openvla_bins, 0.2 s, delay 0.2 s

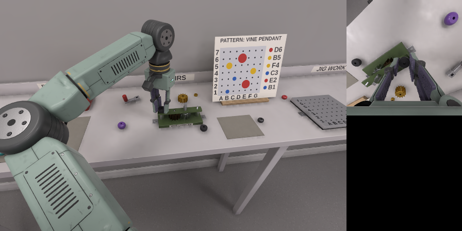R -42 -31 607, 0 76 65, -89 -30 34, 25. Camera 444, 0 -76 -66

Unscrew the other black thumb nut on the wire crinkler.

128 128 128 128 68 75 0
